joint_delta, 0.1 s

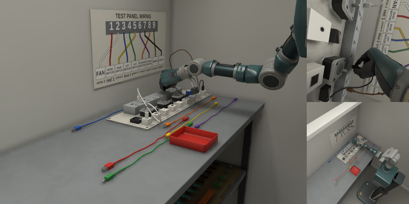R joints 26 28 -11 69 26 -29 -62, 712 -366 67, 58 -57 -58, 71 70 2, 0, tips 14 36 124, 17 56 126, 7 45 63, -10 43 56, -22 42 51. Torso joints 780. Base. Camera 13 854 399, 51 -81 -28, -85 -53 1

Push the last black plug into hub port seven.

R497503494481523528492501t505520492i503477490m500500501r500500500l500500500 B500500500
